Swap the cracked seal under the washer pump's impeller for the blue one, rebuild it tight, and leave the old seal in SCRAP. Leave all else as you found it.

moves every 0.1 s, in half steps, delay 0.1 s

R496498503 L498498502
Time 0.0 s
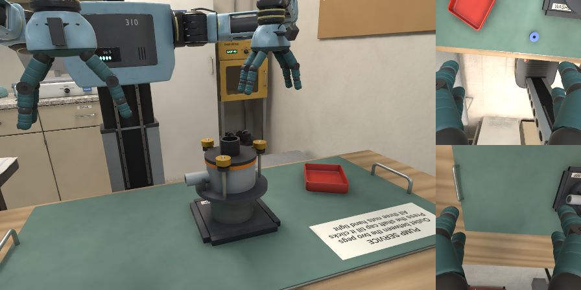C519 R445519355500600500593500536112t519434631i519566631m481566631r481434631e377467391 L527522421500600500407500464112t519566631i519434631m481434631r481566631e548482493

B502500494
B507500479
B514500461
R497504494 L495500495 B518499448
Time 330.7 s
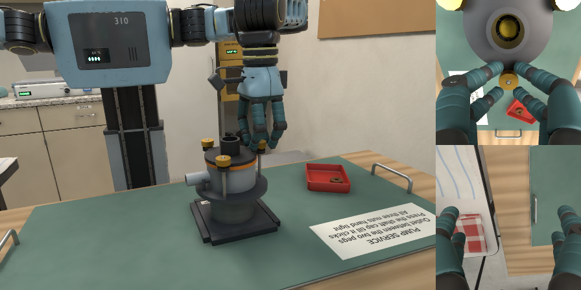C519 R383519359500600500599500517112t519434631i519566631m481566631r481434631e322468406 L515541376500600500453500588011t518514631i519486631m481486631r481514631e543481447

L498498502498362500500
L498498502498362500500
L498498502500362500500
L498498502500362500500
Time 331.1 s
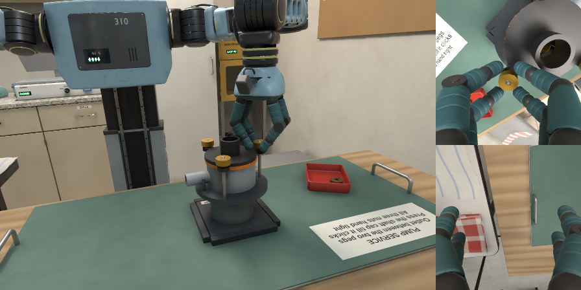C519 R383519359500600500599500517112t519434631i519566631m481566631r481434631e322469406 L515541376500600500403500524011t518514631i519486631m481486631r481514631e543481447

L498498502500362500500
L500498502500362500500e497492496
L500498502500364500500
L500498502500364500500
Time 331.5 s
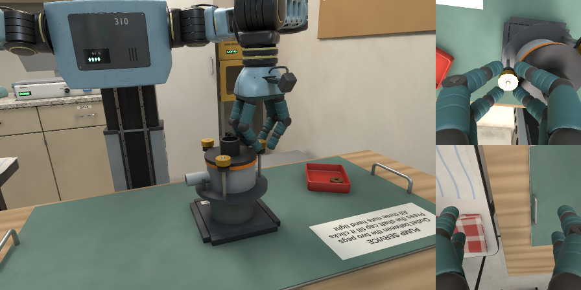C519 R383519359500600500599500517112t519434631i519566631m481566631r481434631e322469406 L515541376500600500417500444011t518514631i519486631m481486631r481514631e543480447

L498500502500362500500
L498500502500362500500
L498500502500362500500
L498498502500362500500
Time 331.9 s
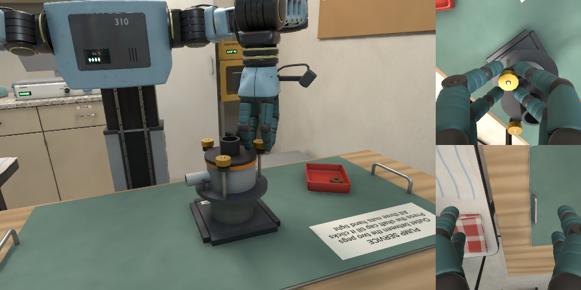C519 R383519359500600500599500517112t519434631i519566631m481566631r481434631e322469407 L515541376500600500485500401011t518514631i519486631m481486631r481514631e543480447

L498498502500362500500e497494494
L500498502500362500500
L500498502500362500500
L500500502500362500500t500496500i500505500m500504500r500495500
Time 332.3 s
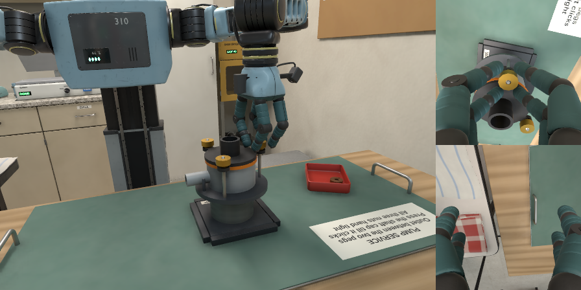C519 R383519359500600500599500517112t519434631i519566631m481566631r481434631e322468406 L515541376500600500563500423011t518514631i519486631m481486631r481514631e543480447

L498500502500362500500
L498500502500364500500t500496500i500505500m500504500r500495500
L498498502500364500500t500496500i500505500m500504500r500495500e497492496
L498498502500362500500t500496500i500505500m500504500r500495500
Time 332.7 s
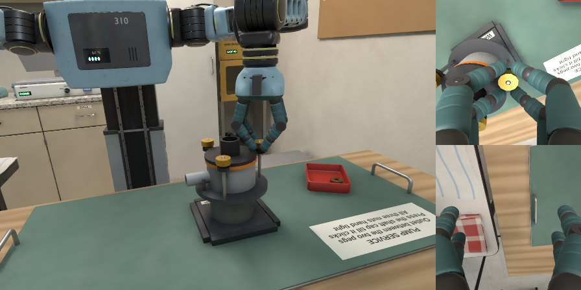C519 R383519359500600500599500517112t519434631i519566631m481566631r481434631e322468406 L515541376500600500600500495002t518510631i519491631m481490631r481509631e543480447

L500498502500362500500t500496500m500504500r500495500
L498498502500370500500i500501500r500499500
L500500502500408500500t500487493i500521488m500520489r500480488
L498498502498460500500t501475483i500537471m500537472r500463471
